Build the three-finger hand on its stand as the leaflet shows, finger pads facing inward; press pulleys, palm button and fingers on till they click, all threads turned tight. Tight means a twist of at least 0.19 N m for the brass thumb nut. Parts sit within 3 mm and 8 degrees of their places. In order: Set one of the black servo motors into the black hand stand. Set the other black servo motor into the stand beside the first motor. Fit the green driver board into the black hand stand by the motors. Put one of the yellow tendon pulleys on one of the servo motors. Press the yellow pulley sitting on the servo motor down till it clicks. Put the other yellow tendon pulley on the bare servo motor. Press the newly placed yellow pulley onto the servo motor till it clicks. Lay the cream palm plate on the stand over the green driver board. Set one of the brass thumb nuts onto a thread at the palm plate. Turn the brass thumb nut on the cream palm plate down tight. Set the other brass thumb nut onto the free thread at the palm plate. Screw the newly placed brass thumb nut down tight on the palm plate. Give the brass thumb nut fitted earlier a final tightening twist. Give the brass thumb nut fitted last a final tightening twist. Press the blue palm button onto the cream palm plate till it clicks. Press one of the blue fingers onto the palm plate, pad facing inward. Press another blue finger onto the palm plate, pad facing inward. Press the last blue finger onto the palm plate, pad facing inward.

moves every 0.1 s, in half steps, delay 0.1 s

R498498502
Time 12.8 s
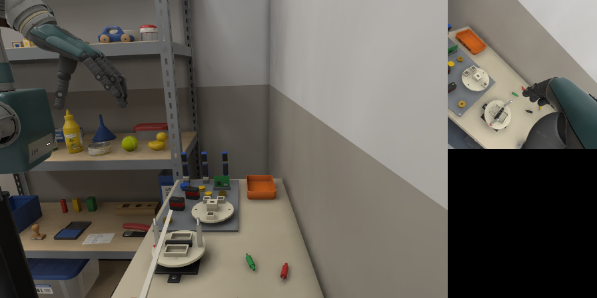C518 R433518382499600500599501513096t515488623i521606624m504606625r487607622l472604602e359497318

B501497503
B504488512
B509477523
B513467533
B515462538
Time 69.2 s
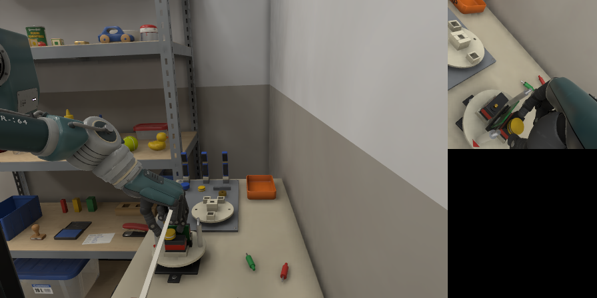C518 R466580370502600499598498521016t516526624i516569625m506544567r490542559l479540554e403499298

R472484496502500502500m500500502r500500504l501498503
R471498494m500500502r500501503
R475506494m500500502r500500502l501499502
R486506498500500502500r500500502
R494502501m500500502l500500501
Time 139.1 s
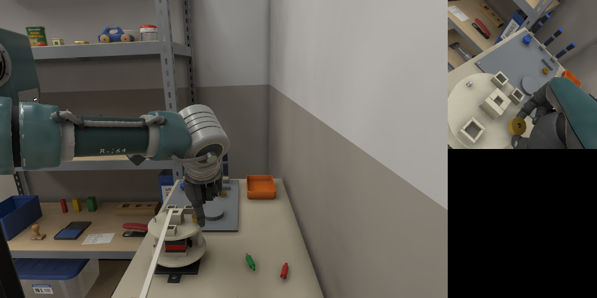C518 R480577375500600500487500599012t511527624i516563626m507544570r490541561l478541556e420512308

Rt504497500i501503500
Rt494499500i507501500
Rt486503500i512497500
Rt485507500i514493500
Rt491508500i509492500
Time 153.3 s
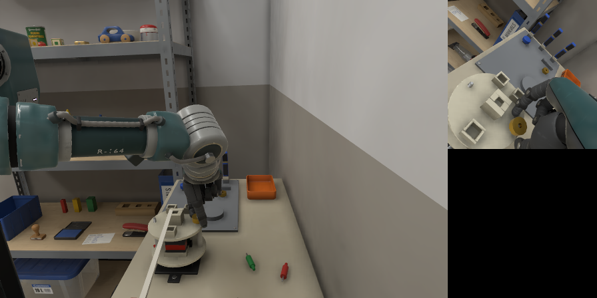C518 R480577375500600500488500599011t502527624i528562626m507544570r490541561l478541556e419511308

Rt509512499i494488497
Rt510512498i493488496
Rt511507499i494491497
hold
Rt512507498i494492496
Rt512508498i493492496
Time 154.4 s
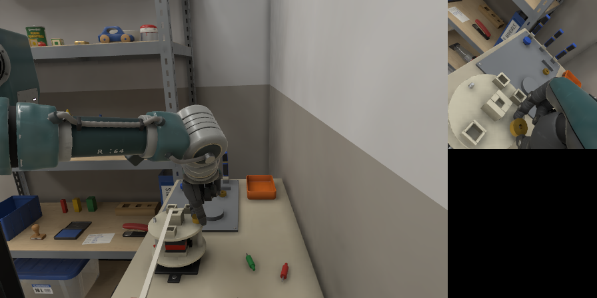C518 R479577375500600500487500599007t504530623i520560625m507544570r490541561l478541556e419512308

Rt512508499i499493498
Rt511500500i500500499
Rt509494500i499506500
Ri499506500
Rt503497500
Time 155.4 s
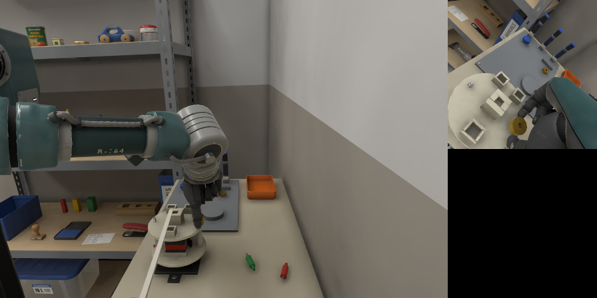C518 R480577375500600500488500599017t516524623i515567625m507544570r490541561l478541556e419511308

Rt499501501i500502500m499500502
Rt499499501i500503500m499500502r500500502l500500502
R498500502r500501501
Rl500499501
Rm500499501l501499501
R498502502
Ri499502500
R498498502
Rt499499499
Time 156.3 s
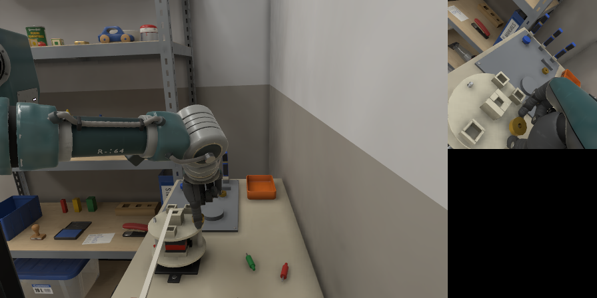C518 R480577375500600500488500599018t515524625i516570625m506543574r490540566l479540559e419512308

hold
Ri500499500
hold
Rt500500501
Rt501501501i500498500
Rt501504500i500496500
Rt500505500i500495500
Rt500505500i500495500
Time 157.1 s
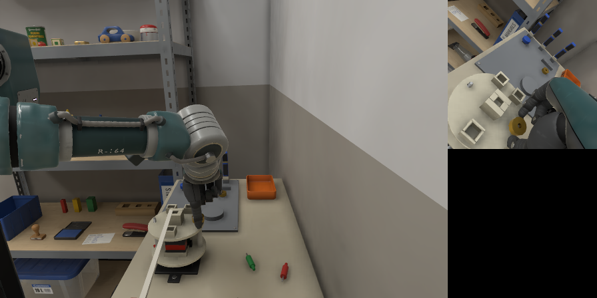C518 R480577375500600500488500599016t515525624i515568625m506543574r490541566l479540559e419512308

Rt500504500i500495500
Rt500499500i500495500
Ri500495500
R496500501t500505499i500496499
R496502501t501511498i501492497m500500498r500500498l500500498
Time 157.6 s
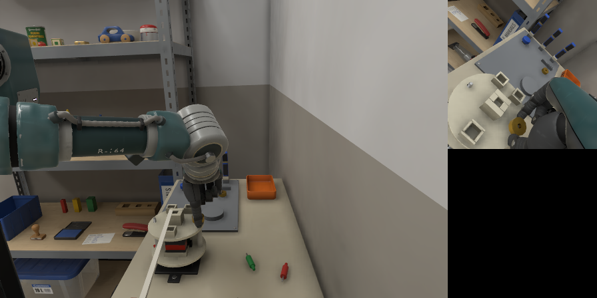C518 R480576375500600500488500599012t515526625i515563626m506543574r490541566l479540559e419512308

R498504500t501515496i502488495m500500497r500500497
Ri502488496m500500497l501500497
Rt501514496m500500497r500500497
Rm500500497r500500497l501500498
Rm500500497r500500497l500500498
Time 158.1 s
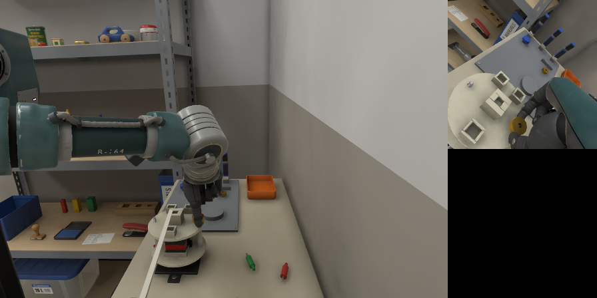C518 R480577375500600500488500599009t515529624i515562625m506544570r490540562l479540556e419512308

hold
Rm500500497r500500497l500500498
hold
Rm500500497r500501497l500501498
hold
Rm500501498l500501499
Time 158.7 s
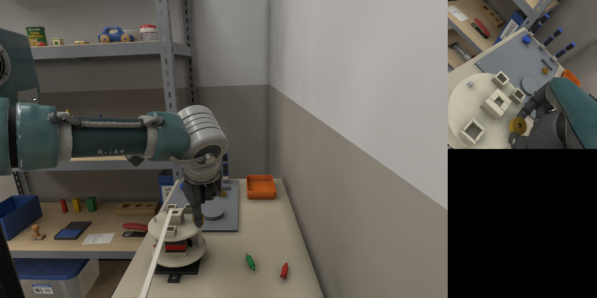C518 R480577375500600500488500599009t515529624i515562625m506544565r491541557l479540552e419512308

Rm500501498r499501499l500501499
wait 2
R496502501500506500500r500502499
R496502501500518500500
R498502502500526500500
R498502502500530500500
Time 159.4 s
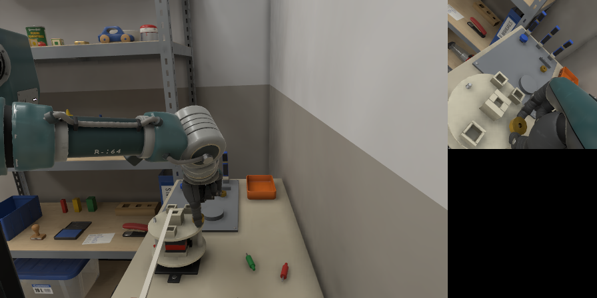C518 R480577375500600500491500600010t515529624i515562625m506545563r490543556l478542551e418511307

R498502502500532500500
R498502502500532498500
R498502502500528498500t506513497
R498502502500520500500
R500502502500514500500
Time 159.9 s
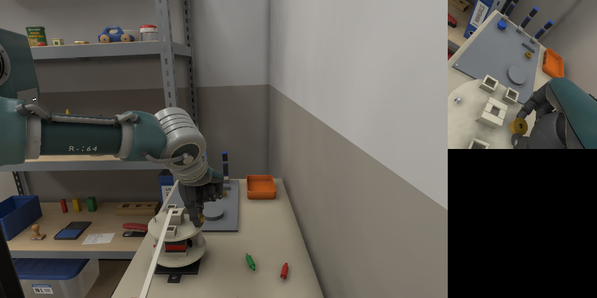C518 R480577375500600501518499598009t511529624i516562625m506545563r490543556l478542551e414508304

R498500502500494500500t509513497
hold
hold
hold
hold
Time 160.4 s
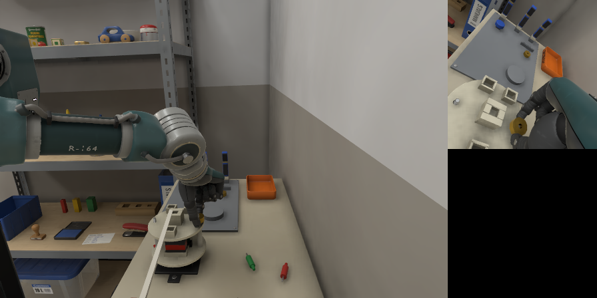C518 R480577375500600501520499598010t512529624i516562625m506545563r490543556l478542551e414508304

R498498502500500500500t504507499i500495499
Rt501500500i500499500
Rt500499500i500501500
Rt500499500i500501500
Rt500498500i500502500
Rt501497500i500503500
Rt501497500i500504500
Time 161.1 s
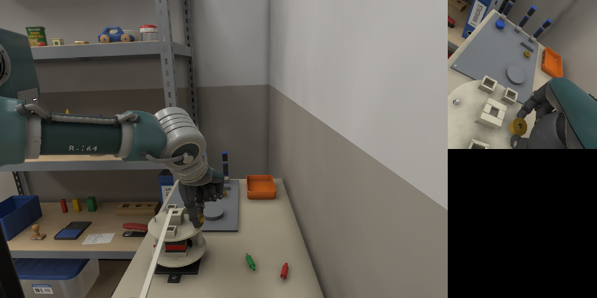C518 R480577375500600501520499598014t511526624i516564625m506545563r490543556l478542551e414508304

Ri500502500
Rt500499500
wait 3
Rt501500500i499501500m500499505r500498504l500498504
R496498501500498500500t502501500i499502500m500498507l500499503
R498498502500496500500m500499507r500498507l501498506
Rt502501500m500498504r500500504
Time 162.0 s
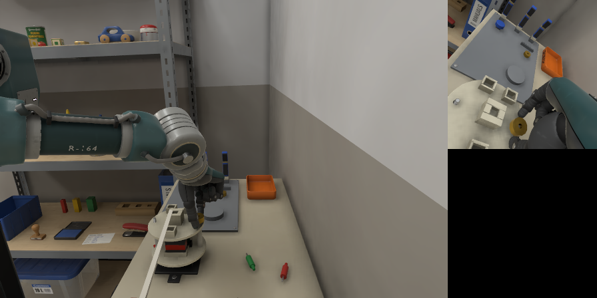C518 R480577375500600501519499598017t513524624i515568625m506543567r490541559l478540554e414508304

Rm500500502r500500504l501499504
Rt501500500m500500502
Rr500500502
Rm500501502l500500501
Rr500499501
Rm500501502r500499501
hold
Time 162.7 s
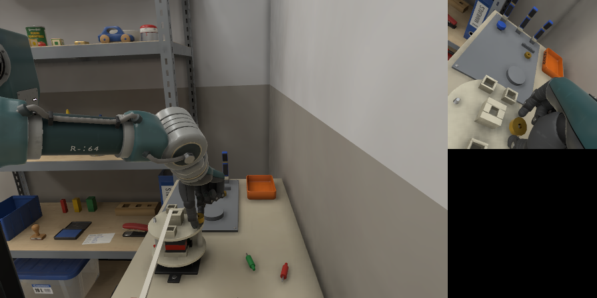C518 R480577375500600501518499598017t515524624i515569625m506543574r490540566l479539560e414508304

hold
Rt500505500i500495500
hold
R498500500i500495500
Rt500499500i500495500
Ri500497500
Rt501505499i501495499m500500499
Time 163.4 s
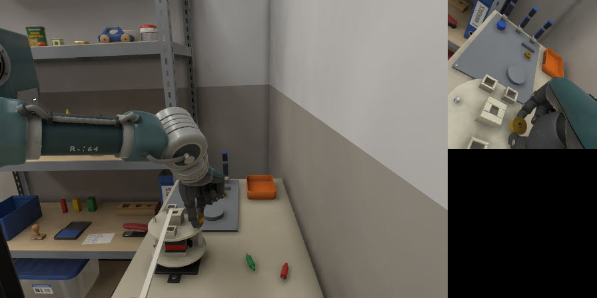C518 R480577375500600501518499598012t515527625i515565626m506543574r490540566l479539560e414508304

R498502502t501511498i501491497m500500497r500500497l500501498
Rt501514497i502488496l501500497
R496502501m500500497r500500497l501500497
Rt501514496i502487496m500500497r500500497l501501497
Rm500500497r500500497l501500498
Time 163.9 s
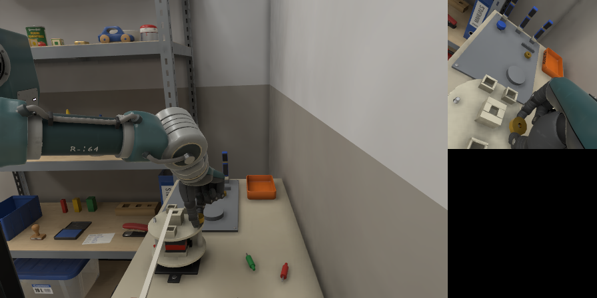C518 R480577375500600501518499598010t515528624i516563625m507544571r490540563l479539557e414508304

Rm500500497r500500497l500500498
Rm500500497r500500497l500500498
hold
Rm500500497r500501498l500501498
hold
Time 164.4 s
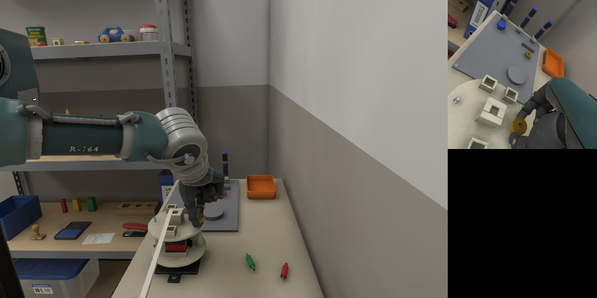C518 R480577375500600501518499598010t514529624i515563625m507544566r491540558l479540553e414508304

R498504502
Rm500501498r499501499l500501499
R498502502
hold
Rr500502499
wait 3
R496502501500504500500
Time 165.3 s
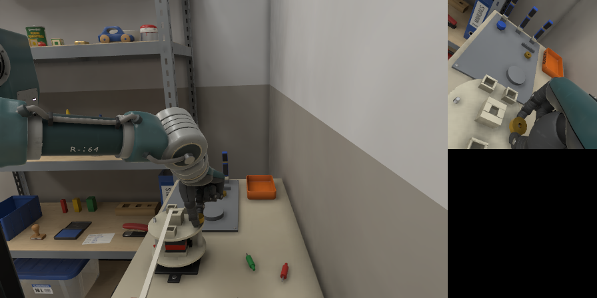C518 R480577375499600501518499598010t514529624i515562625m507545563r490543556l478541551e414508304

R496502501500514500500
R498502502498520500500
R498502502498522500500
R498502502500522498500
R498502502500522498500
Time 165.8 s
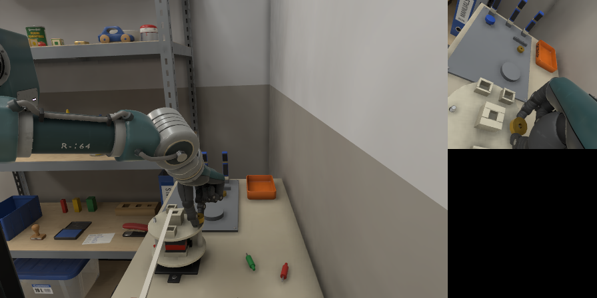C518 R480577375499600501532500595010t512528624i516562625m507545563r490543556l478541551e413507303

R498502500500520500500t505514497
R498502500500514500500
R498502502500510500500t507514497i501488496
R498500502500498500500
R498500502500494500500t509514496
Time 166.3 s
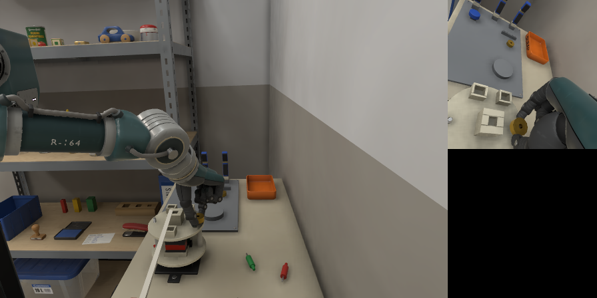C518 R480577375500600501543499590010t510528624i516562625m507545563r490543556l478541551e411505302

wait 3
Rt505508498i501494498
Rt500501500i500499500
Rt500499500i500501500
Rt500499500i499502500
Rt501498500i500502500
Rt501497500i500503500
Rt501496500i500503500
Ri500503500
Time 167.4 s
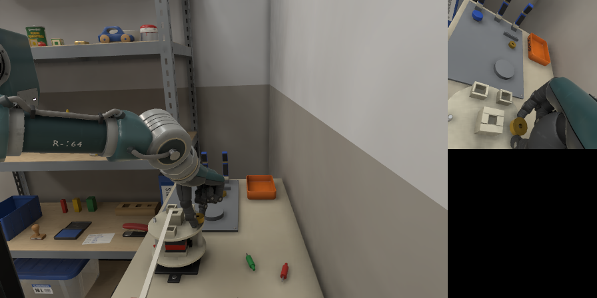C518 R480577375499600501541499591014t511526624i516565625m507545563r490543556l478541551e411506302

Rt501497500i500503500
hold
hold
Rt503501500i499501500m499499511r500497510l501498508
R498498502t504506500i500496500m499499510r500497509l501498507
Rt503511499i500491498m500500505r500499504l500499503
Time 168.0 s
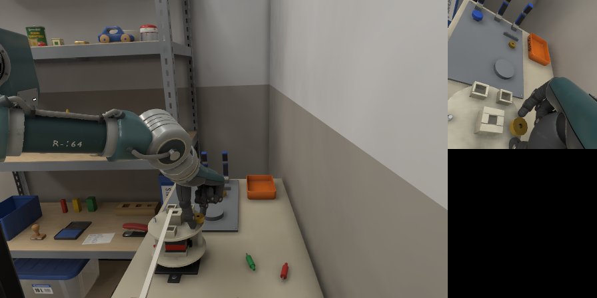C518 R480577375500600501541499591019t512522624i516568625m507545563r490543556l478541552e411506302

Rt502509499i501492498
R498500502t500502500i500499500m501500500r500500499l501500500
Rt500496501i500505501m500500502r500500502l500500502
Rt500494501i499507501
R497498504i499507500m499500502r500500502l500500502
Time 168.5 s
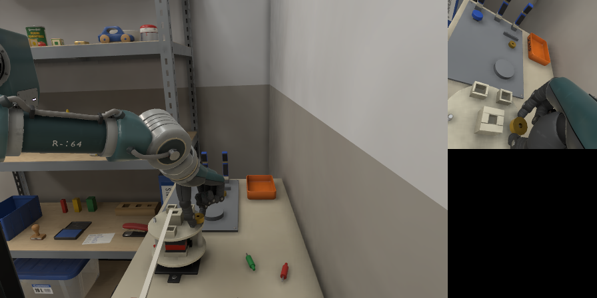C518 R480577375500600501541499591014t515526624i516567625m507544572r490540564l479539558e411506302

Rt500495500i500503500m500500502r500500502
R496498501t500496500i500501500
R496496501t500497500m500500501
R498492502t500499500
R498482502t500501500
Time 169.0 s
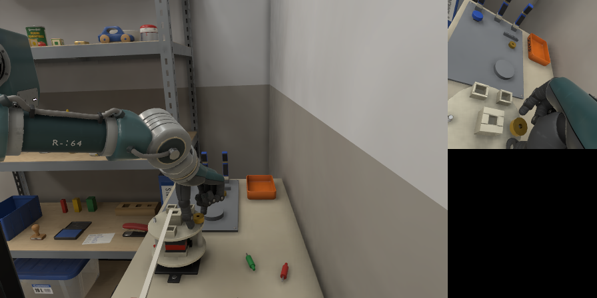C518 R480576375499600501541499591023t515520624i515572625m506543574r490540566l479539559e411506302

R498474512500498500500
R501464536500492500500
R507464566500484500500t500501500
R513472595500474500500
R517484611498468500500
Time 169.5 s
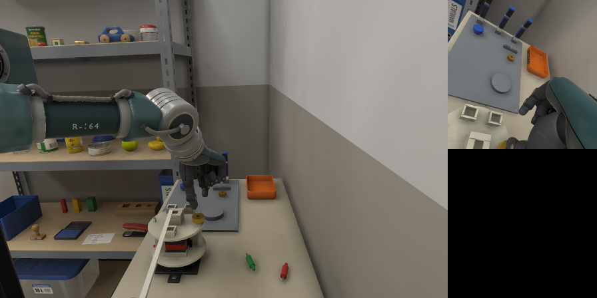C518 R481569384500600501533499594021t515521624i515572625m506543574r490540566l479539559e415507304

R518492618498462500500
R516494617500458500500e583540586
R514496617500454500500e580530594
R514500617500454498500
R514504617500454498500
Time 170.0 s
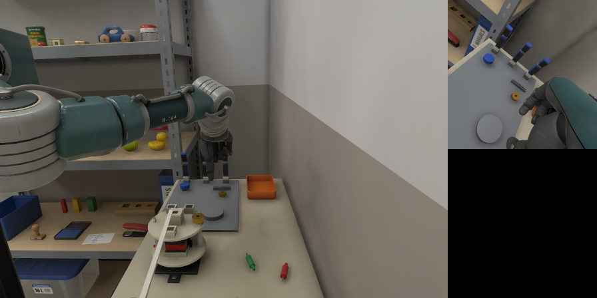C518 R485567412499600500500500600021t515522624i515572625m506543574r490540566l479539559e436519326

R515518611498456498500
R514538603498458498500
R510562584500462500500
R506582557500468500500
R502588533500476498500
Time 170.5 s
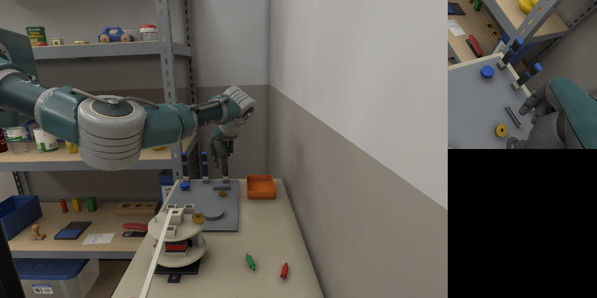C518 R490575440499600500460500592021t515522624i515572625m506543574r490540566l479539559e450526357

R498580514500484498500e498522546
R497556504500492498500
R498524500
R498506502
hold
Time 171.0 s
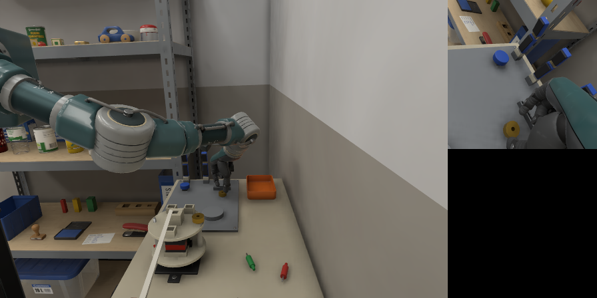C518 R490593444500600500449500586021t515522624i515572625m506543574r490540566l479539559e450531368

hold
R498510500
R500522500
R500526500
R498520500
hold
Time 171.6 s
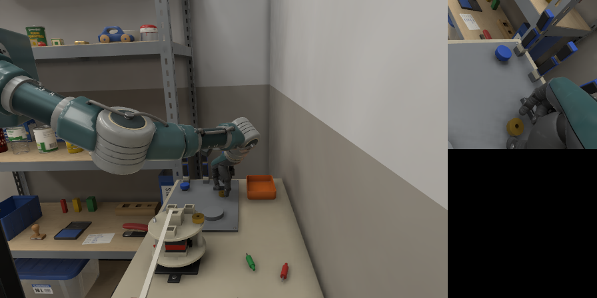C518 R491597444500600500449500586021t515522624i515572625m506543574r490540566l479539559e449533369

R496502501
hold
hold
Rt500505500i500496500
hold
Rt500505500i500495500
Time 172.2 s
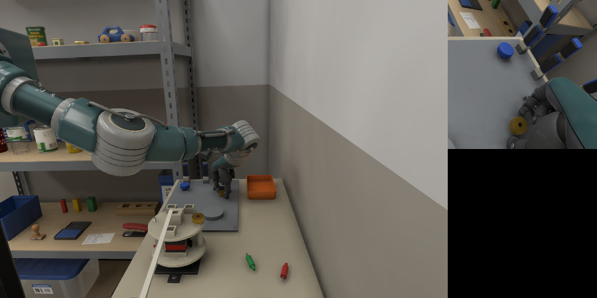C518 R490598444500600500449500586018t515524624i515570625m506543574r490540566l479539559e449534370

Rt500504500i500495500
Rt500504500i500495500
Rt500504500i500495500
Rt500503499i500497499
Rt500507498i501493498m500500498r500500498l500500498
Rt501511496i502489496m500500497r500500497
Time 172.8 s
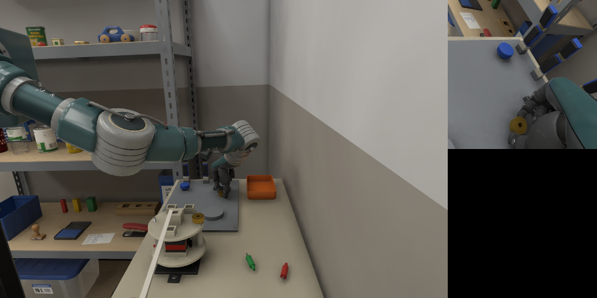C518 R490598444500600500449500586011t515528625i515565626m506543574r490540566l479539559e449534370

Rt501511497m500500497r500500497l501500497
R498496502t501512497i501489497m500500497r500500497
R498490502m500500497r500500497l501501498
R498472502m500500497r500500497l500500498
R496444499t501509498i501491498m500500497r500500497l500500498
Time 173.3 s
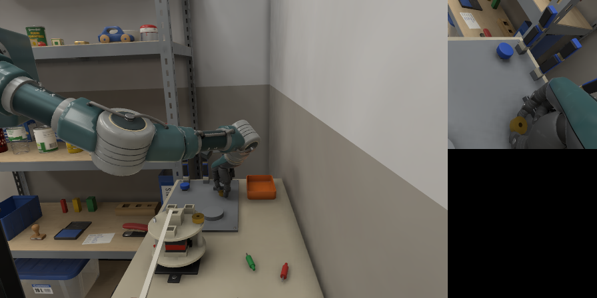C518 R490597444500600500449500586010t515529624i515564625m506544570r490540562l479540556e449533370

R493416493500502500500t502505499i501494499m500500497l500500498
R486398482500504500500i501495499m500500497r500501498l500501498
R475400460500504500500t501505499l500501499e501462434
R464416436500504500500t500506499r499501500e490466414
R455440417500506500500t501507498i501493498r499501500e476476400
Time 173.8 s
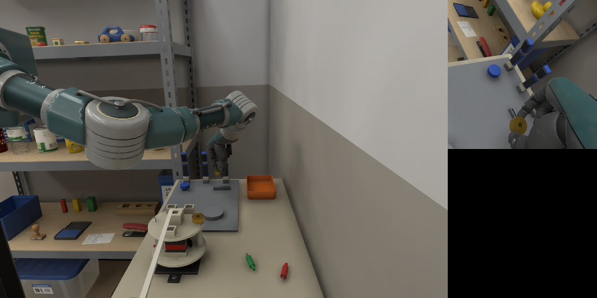C518 R488576440501600500451500587011t515529624i515565625m507544565r490541558l479541553e450526358

R448460406500508502500t501509498i501492498m500501499r500501499l500501499e462480394
R445474399500506502500t501510497i501491497r500501498e450484394
R444486397500506502500t501511497i501490497m500501498r500501498e441484399
R444496397500506502500i501489497l500500499
R446500398500506502500
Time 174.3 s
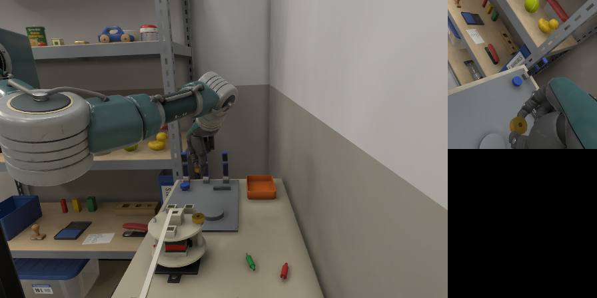C518 R476566414501600500456500590010t515529624i515564625m507545564r490542557l478542552e439520330

R446500398500506500500t502511497
R444502395500506500500
R447506402500504502500t501507498i501493498
R454512413498504502500t501506499i501494499
R465522435t501505499i501495499m500500501
